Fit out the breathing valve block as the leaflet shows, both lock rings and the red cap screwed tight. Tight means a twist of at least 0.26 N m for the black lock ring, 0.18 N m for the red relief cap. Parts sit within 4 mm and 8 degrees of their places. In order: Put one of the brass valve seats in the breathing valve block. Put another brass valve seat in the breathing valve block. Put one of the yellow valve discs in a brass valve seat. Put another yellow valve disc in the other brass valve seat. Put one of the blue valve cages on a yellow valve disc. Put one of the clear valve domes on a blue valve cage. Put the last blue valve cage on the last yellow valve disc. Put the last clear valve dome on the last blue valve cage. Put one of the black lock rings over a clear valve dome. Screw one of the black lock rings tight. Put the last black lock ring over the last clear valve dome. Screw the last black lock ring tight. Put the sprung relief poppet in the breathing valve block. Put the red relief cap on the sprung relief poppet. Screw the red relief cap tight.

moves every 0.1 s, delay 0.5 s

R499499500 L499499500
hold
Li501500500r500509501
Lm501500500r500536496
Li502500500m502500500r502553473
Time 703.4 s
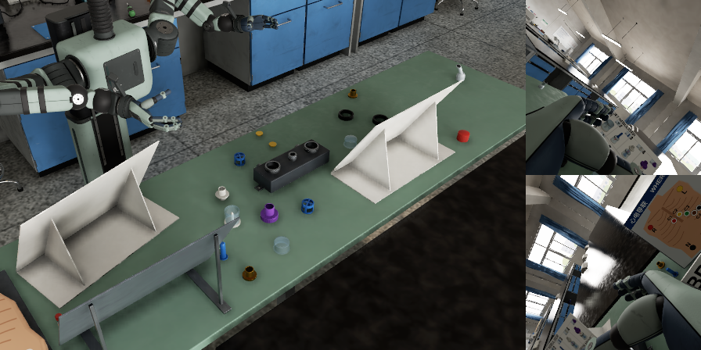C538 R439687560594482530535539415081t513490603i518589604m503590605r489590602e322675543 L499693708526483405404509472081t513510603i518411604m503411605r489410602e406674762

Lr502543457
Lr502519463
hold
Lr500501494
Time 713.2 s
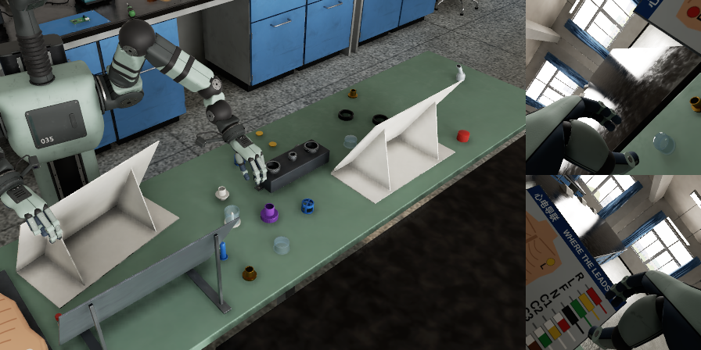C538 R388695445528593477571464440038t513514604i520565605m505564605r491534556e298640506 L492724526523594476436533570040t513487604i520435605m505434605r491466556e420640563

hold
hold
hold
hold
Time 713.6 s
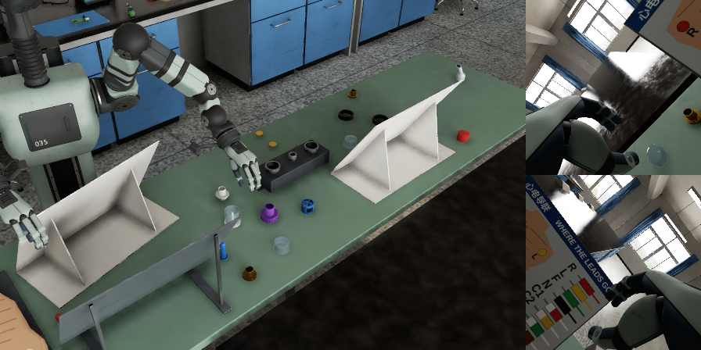C538 R385694443527593476570464439038t513514604i520565605m505564605r491534556e295640505 L490724522522594475437533571040t513487604i520435605m505434605r491466556e419640560

hold
L499500499
L500504488501501501500
L501509476502503502500
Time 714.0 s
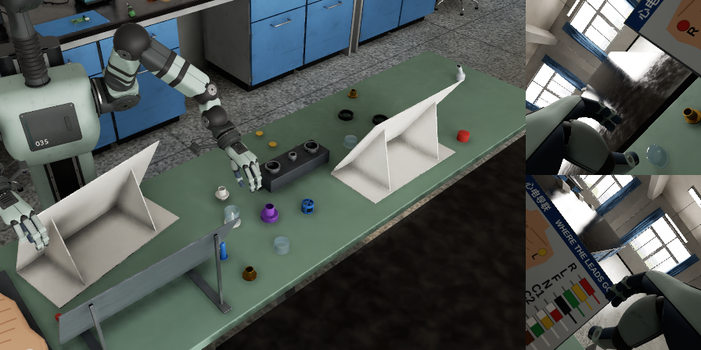C538 R385695442527593477570464438038t513514604i520565605m505564605r491534556e295640504 L490724521522594475437533571040t513487604i520435605m505434605r491466556e419640559

L503512466502505502500
L505514459501506501500
L504516457501507500500
L501518458502507501500
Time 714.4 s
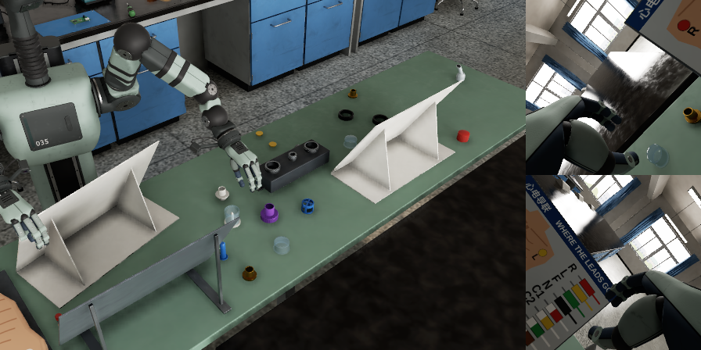C538 R385695442527593476570464438038t513514604i520565605m505564605r491534556e295640504 L490725521522594475437533571040t513487604i520435605m505434605r491466556e419640559

L499520464506505504500
L498522470511504507500
L498524476513503508500
L498526481513501508500
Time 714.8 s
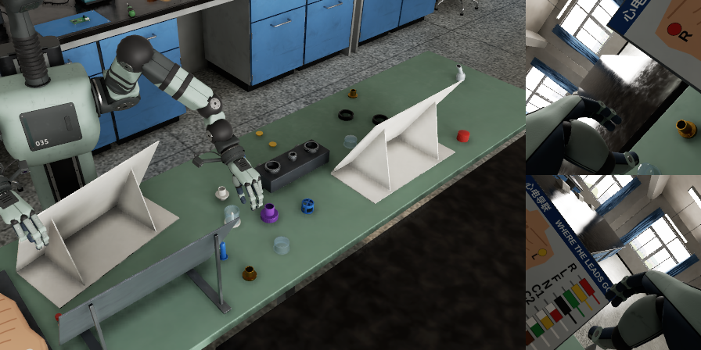C538 R385695442527593476570464438038t513514604i520565605m505564605r491534556e295640504 L492731504517596477443529577040t513487604i520435605m505434605r491466556e423649551

L498525488509501506500
L498522494505501503500
L498513499
L499503501
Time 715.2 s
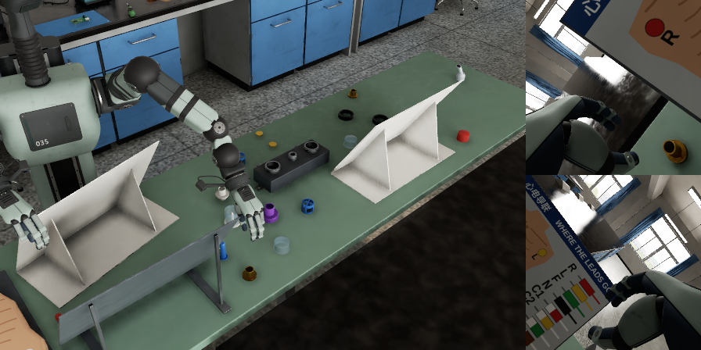C538 R385695442527593476570464438038t513514604i520565605m505564605r491534556e295640504 L492739490510598485447518583040t513487604i520435605m505434605r491466556e426657546

hold
hold
L500507502
L501516503
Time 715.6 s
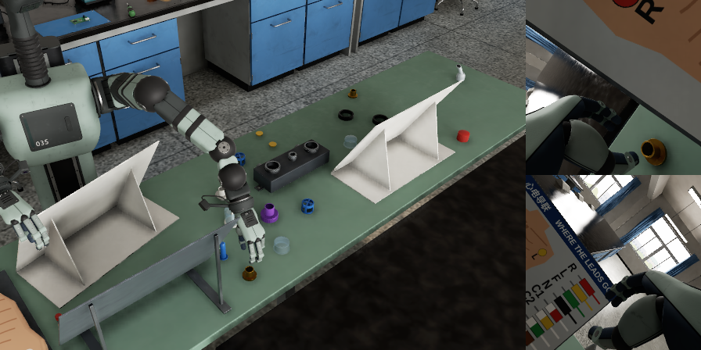C538 R385695442527593476570464438038t513514604i520565605m505564605r491534556e295640504 L491751485500600500448500585040t513487604i520435605m505434605r491466556e431668542

L502520503
L502519503t500498500i500502500m500501500
L500519502t500495500i500506500m500505500
L499517501t500492500i500509500m500508500
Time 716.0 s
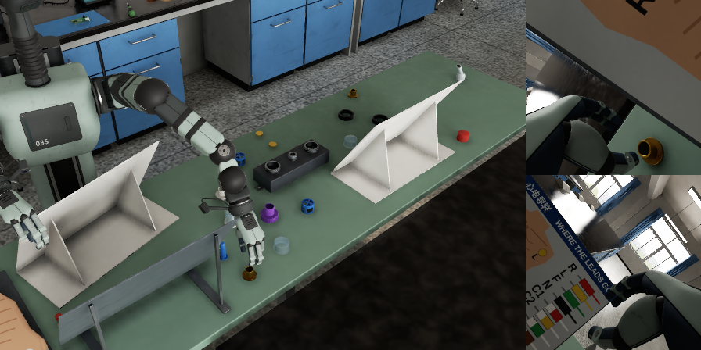C538 R385694442527593476570464438038t513514604i520565605m505564605r491534556e295640505 L491752485500600500448500585040t513487604i520435605m505434605r491466556e431668542

L499512501t500490500i500510500m500510500
L499508501500499500500t500489500i500506500m500511500
L499503501t500494500i500506500m500504500
Lt500503500i500501500m500505500
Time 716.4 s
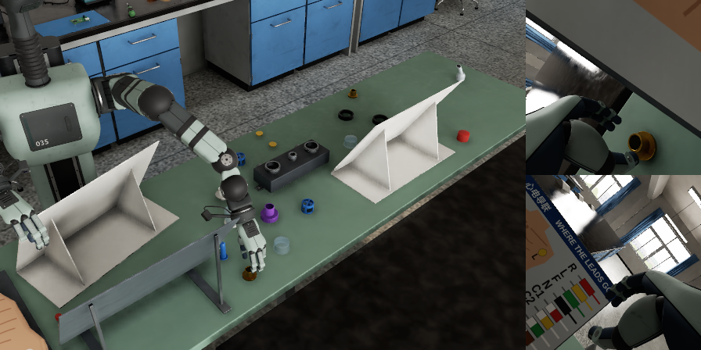C538 R385695442527593476570464438038t513514604i520565605m505564605r491534556e295640504 L492760485500600500448500585039t513486604i520435605m505434605r491466556e433674541

Lt501497499i499504499m500501500
Lt501490497i499506498m500503498r500500498
Lt502484495i499508497m500504497
Lr500500497
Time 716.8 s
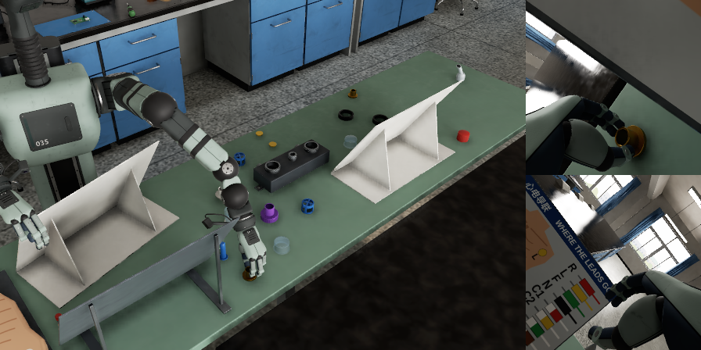C538 R385695442527593476570464438038t513514604i520565605m505564605r491534556e295640504 L492766486500600500448500585020t512477605i520445606m505445605r491466556e434678540

Lt502485496i499508498m500505499
Li498509498r500500498
L499498501r500500498
L499492501
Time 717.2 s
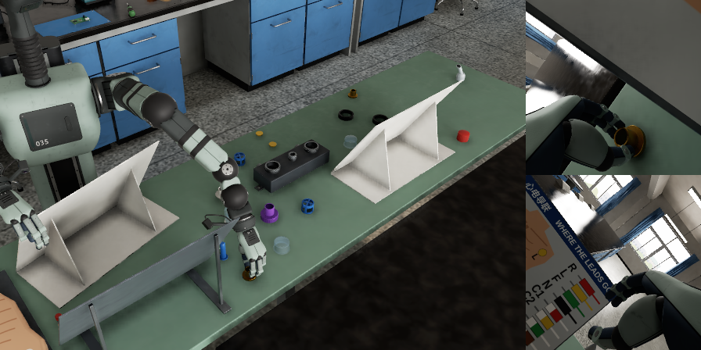C538 R385695442527593476570464438038t513514604i520565605m505564605r491534556e295640504 L492767486500600500447500585018t512478605i520446606m505448605r491466555e434678540

L499484501t502487496i499510497m500505498r500500498
L500475504498499499500
L500470509496498498500r500499498e491480503
L500469518492496495500
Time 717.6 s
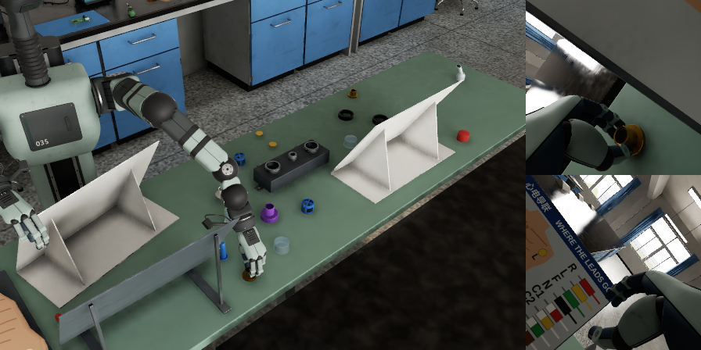C538 R385695442527593476570464438038t513514604i520565605m505564605r491534556e295640504 L492767486500600500447500585016t512475604i520446606m505448605r491466552e434678540

L501472527488495492500
L503476532487494490500r500499498
L503481533488494491500
L504484538490493492500
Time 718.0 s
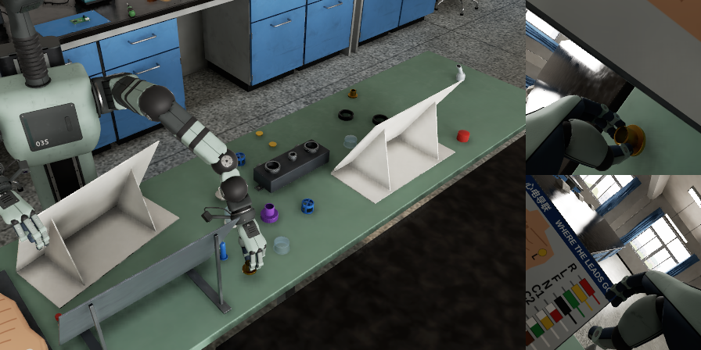C538 R385695442527593476570464438038t513514604i520565605m505564605r491534556e295640504 L492759487501600498447502584016t512475604i521446606m506448605r491466550e433673541

L506485544493491494500
L506485547496489497500
L506487548499489500500
L507489549501489501500
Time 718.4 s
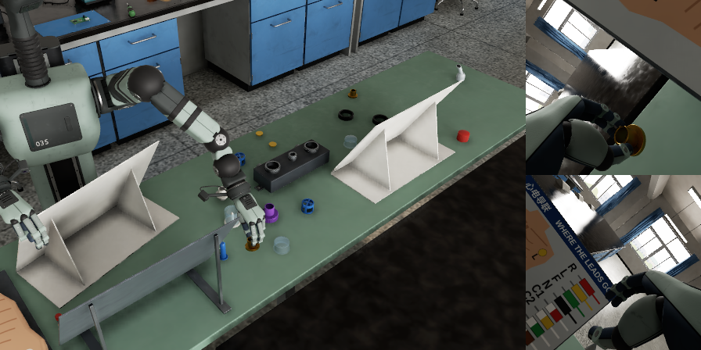C538 R385695442527593476570464438038t513514604i520565605m505564605r491534556e295640505 L494747498514597481442524578016t512475604i521446606m506448605r491465548e427661544

L508491549502488501500e501489511
L508492549501488501500e502491511
L507493549501488501500
L507495550501489501500
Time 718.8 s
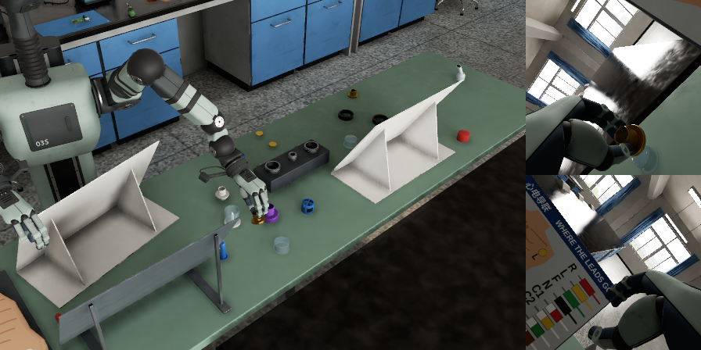C538 R385695442527593476570464438038t513514604i520565605m505564605r491534556e295640504 L497741517525594475433535566016t512475604i521446606m506449605r491464547e427653551

L507496550501489501500
L508498550502489504500
L508499548503490507500
L508499543505492511500
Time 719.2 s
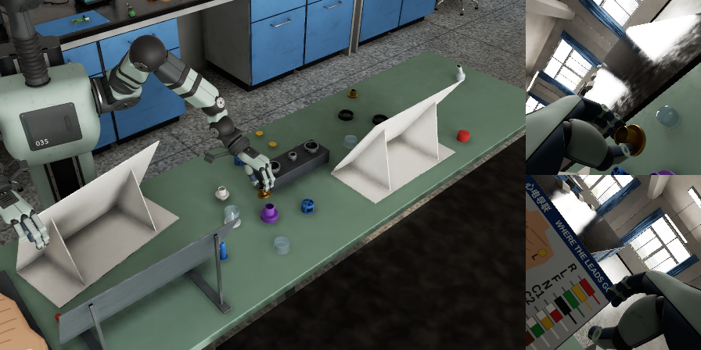C538 R385695442527593476570464438038t513514604i520565605m505564605r491534556e295640504 L501737539527594481422533553016t512475604i521446606m506449605r491464547e428647557

L508501540506493514500
L508505539506493514500
L507510538505494513500
L505515528503496509500t503487497r500499500
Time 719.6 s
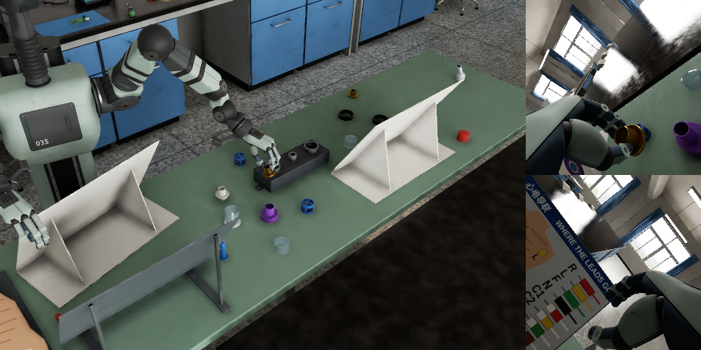C538 R385695442527593476570464438038t513514604i520565605m505564605r491534556e295640504 L504736561525596488413528540016t512475604i521446606m506449605r491464547e432643566

L502517516501497504500
L500511507
hold
hold
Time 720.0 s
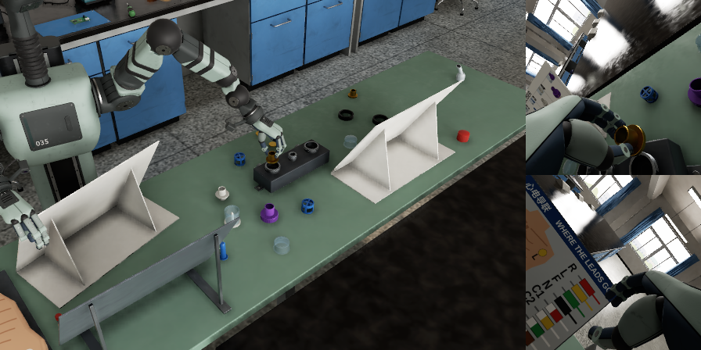C538 R385695442527593476570464438038t513514604i520565605m505564605r491534556e295640504 L508739581504600499405504530016t512475604i521446606m506449605r491464547e438644575

hold
hold
hold
L498507502
